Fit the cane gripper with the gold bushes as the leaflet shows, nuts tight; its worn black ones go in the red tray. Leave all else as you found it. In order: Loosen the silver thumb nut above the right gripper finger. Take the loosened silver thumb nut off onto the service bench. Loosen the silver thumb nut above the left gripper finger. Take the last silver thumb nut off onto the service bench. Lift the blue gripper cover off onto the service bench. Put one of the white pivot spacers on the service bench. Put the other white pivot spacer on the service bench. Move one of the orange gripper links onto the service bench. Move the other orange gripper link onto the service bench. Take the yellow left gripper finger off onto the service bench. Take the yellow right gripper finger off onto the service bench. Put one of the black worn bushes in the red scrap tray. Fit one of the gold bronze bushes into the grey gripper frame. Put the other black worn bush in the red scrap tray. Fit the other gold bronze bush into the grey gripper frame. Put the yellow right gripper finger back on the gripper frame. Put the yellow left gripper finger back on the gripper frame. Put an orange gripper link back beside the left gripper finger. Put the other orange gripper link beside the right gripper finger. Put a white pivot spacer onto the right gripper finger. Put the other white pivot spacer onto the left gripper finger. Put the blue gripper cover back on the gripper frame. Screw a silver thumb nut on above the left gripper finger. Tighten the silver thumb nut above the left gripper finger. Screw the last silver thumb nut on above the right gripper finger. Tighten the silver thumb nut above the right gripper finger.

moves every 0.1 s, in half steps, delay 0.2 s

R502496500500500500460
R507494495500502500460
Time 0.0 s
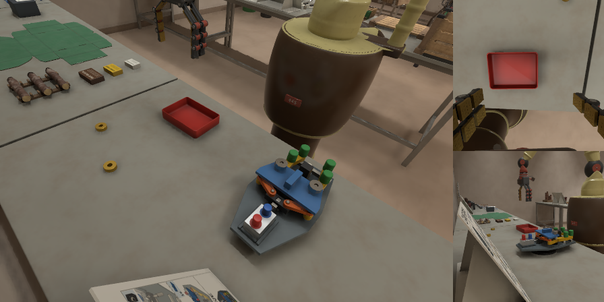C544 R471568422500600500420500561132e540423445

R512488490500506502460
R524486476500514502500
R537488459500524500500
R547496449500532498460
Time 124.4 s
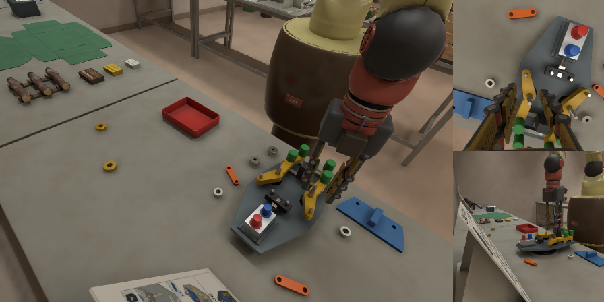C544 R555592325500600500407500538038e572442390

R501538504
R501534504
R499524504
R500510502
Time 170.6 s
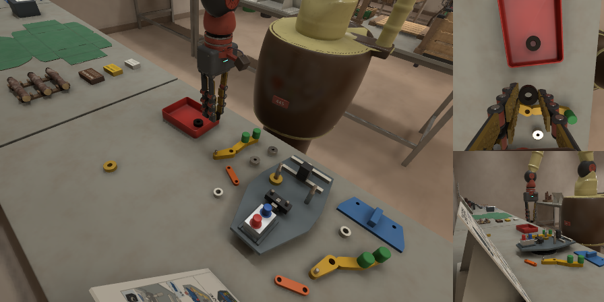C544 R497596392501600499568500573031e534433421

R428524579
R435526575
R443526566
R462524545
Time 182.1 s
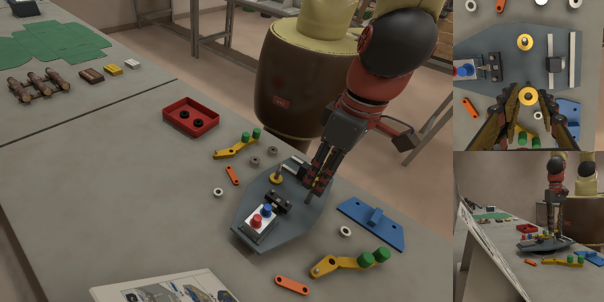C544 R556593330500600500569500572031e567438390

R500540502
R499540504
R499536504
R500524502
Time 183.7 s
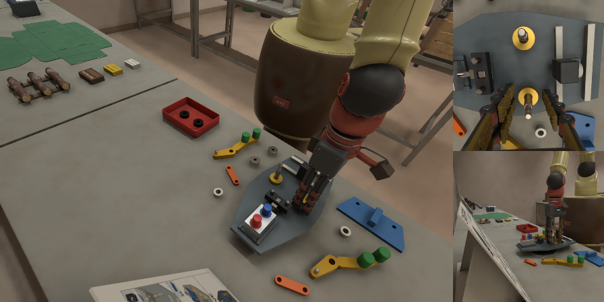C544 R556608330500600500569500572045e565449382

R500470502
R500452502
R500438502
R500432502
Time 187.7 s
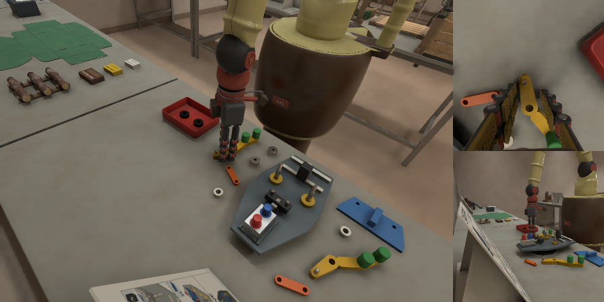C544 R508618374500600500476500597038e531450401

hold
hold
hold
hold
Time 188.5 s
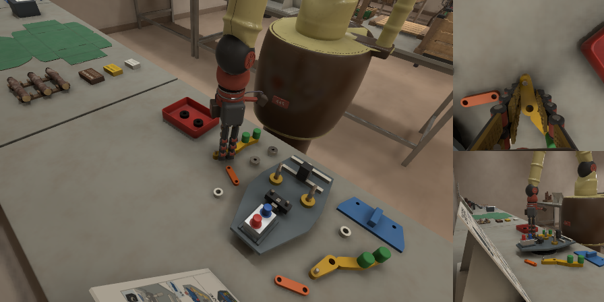C544 R508618374500600500476500597025e531450401

hold
R500492502
R502484498
R514464486
R529444468
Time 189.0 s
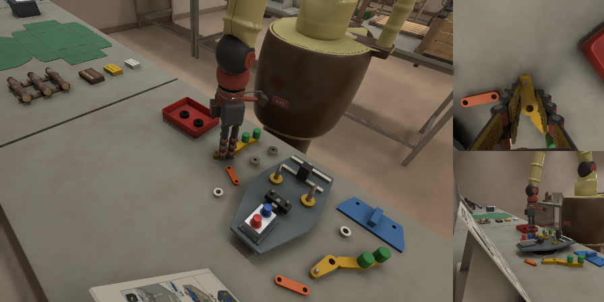C544 R508617374500600500476500597025e531450401

R542430454
R549428445
R552428440500498498500
R554432440
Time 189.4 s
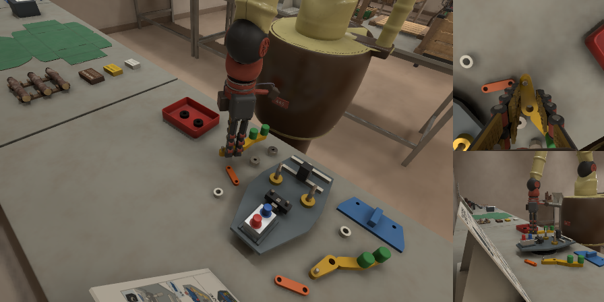C544 R514607368499600500476500597025e539443402

R555436438
R555444438
R550458443
R542476454
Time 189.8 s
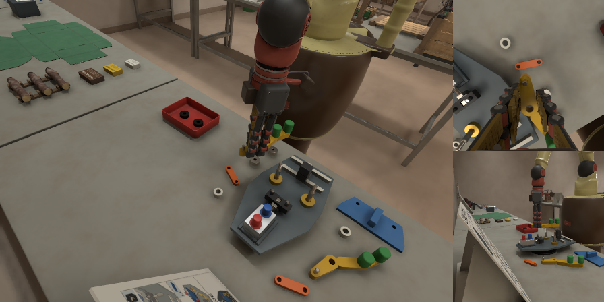C544 R526593354499600500476500597025e551435402

R527494472
R512508488
hold
R500500502
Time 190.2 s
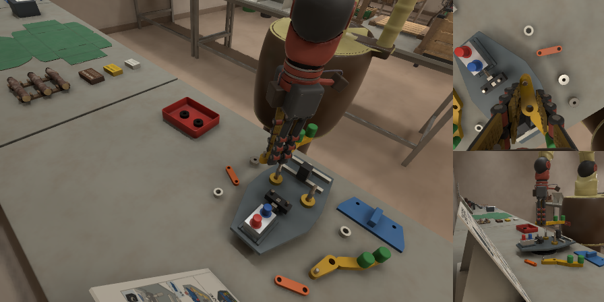C544 R535588344499600500476500597025e556433400

hold
hold
R502500500500496500500
R502504500
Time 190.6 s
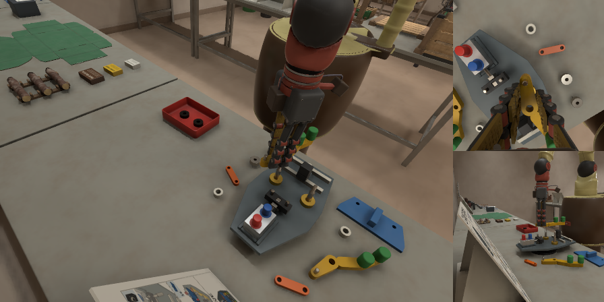C544 R535590344500600500476500597025e556434399

R502508500500498498500
R500514502
R499522504
R499526504
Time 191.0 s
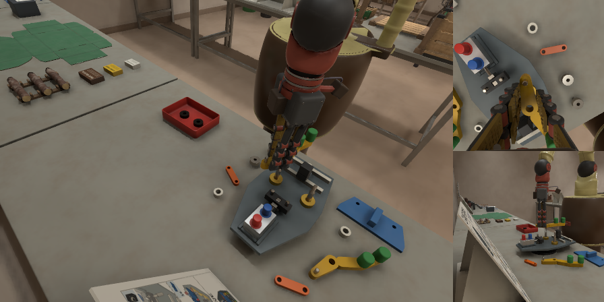C544 R535591343500600500474500596025e556435398

R499528504
R500530502
R500530502
R501528504
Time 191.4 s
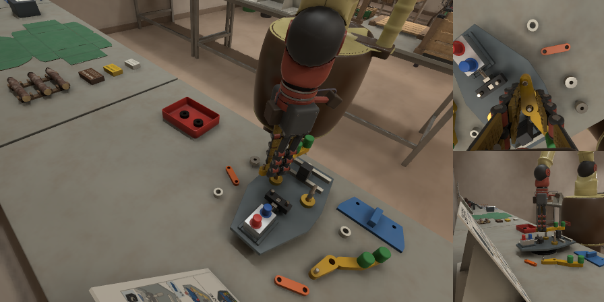C544 R535598343500600500474500596025e554439394

R500520502
R499512504
R500502502
hold
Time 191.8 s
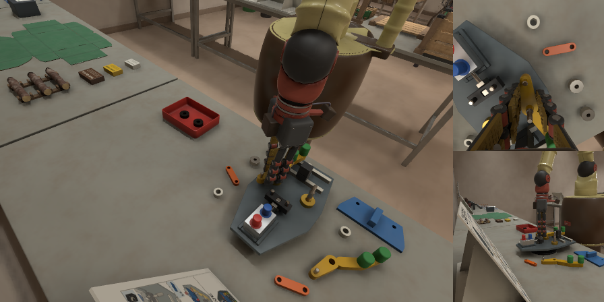C544 R535604343500600500474500596025e553444391

hold
R500500502500500500515
R500500502500500500513
hold
hold
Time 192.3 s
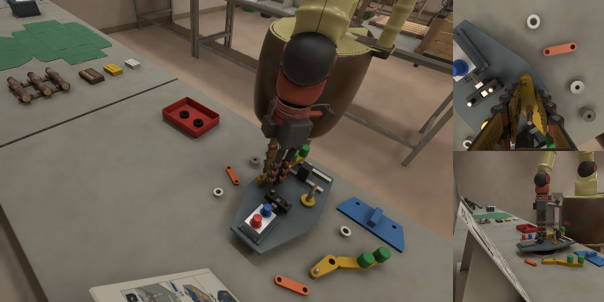C544 R535605343500600500474500596025e553444391

hold
hold
hold
hold
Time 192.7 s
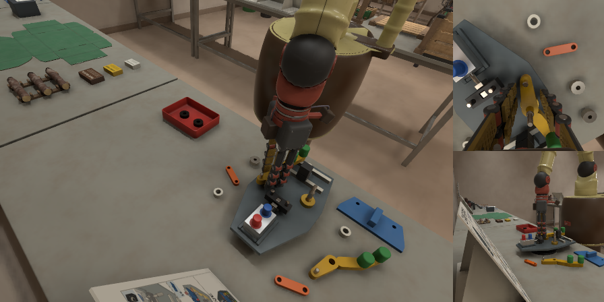C544 R535605343500600500474500596038e553444390

hold
hold
R500484502
R499472504
R499458504
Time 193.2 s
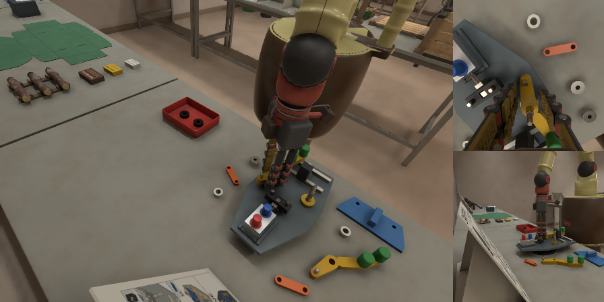C544 R535605343500600500474500596038e553444390

R501452504
R502448502
R502452502
R501460494
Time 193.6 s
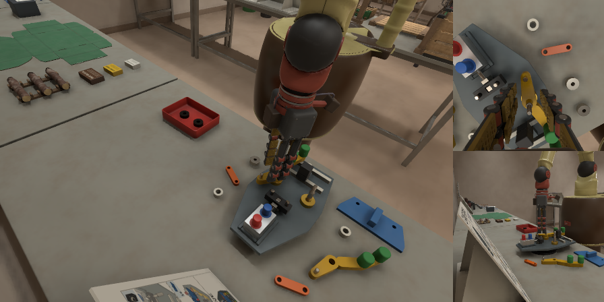C544 R535598343500600500474500596038e555439395

R506472487500498500500
R518486464500496500500
R530496442500496500500
R539506425500494500500
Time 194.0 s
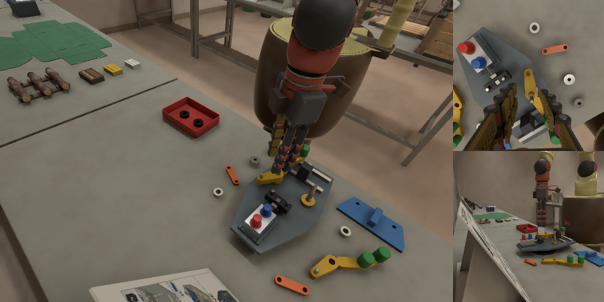C544 R536590342500600499473501596038e557434398

R541516420500494500500
R543524420500494500500
R541526420498494500500
R541530420498494500500
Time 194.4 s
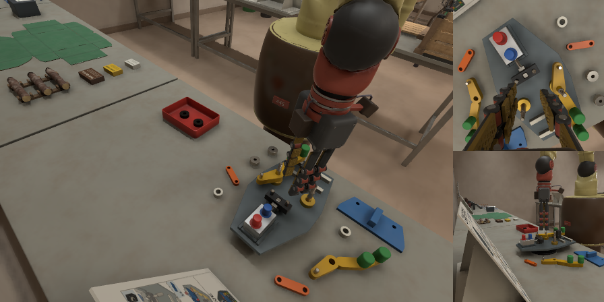C544 R544591326500600500469499595038e561440389

R541534422498494498500
R539538423496494497500
R536540431496494499500
R526536450
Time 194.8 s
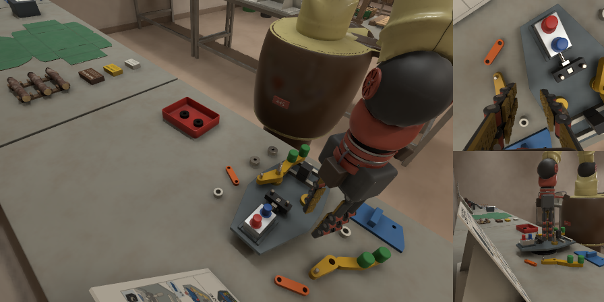C544 R553598308500600501465499594038e565451377

R517528470498496500500
R508514489
R502502498
hold
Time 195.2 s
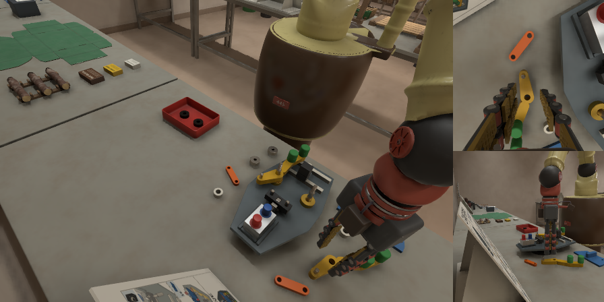C544 R559607296500600501462499592038e568461368

hold
R498512502498502500500
R497528504
R499538504
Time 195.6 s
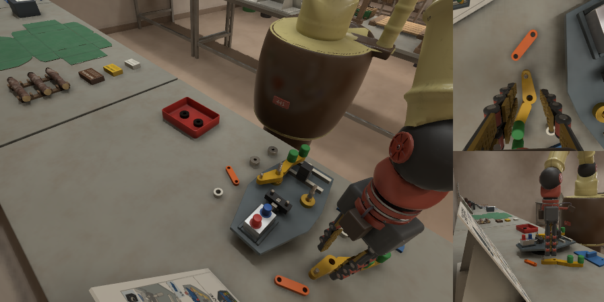C544 R560608296500600500461500592038e568462368

R500536502
R501526504
R499510504
R499500504
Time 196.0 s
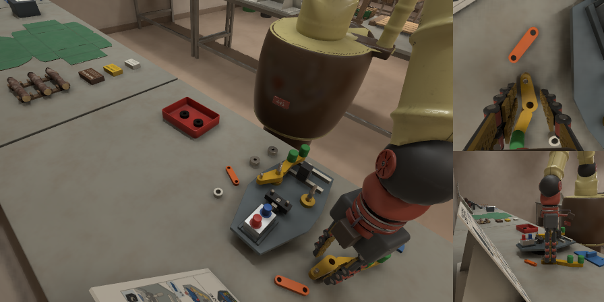C544 R560616296500600500462500593038e568467365

hold
R500496502500500500475
hold
hold
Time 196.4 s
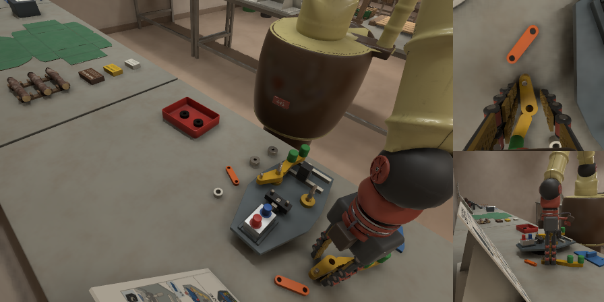C544 R560617296500600500462500593038e568469365

hold
hold
hold
hold
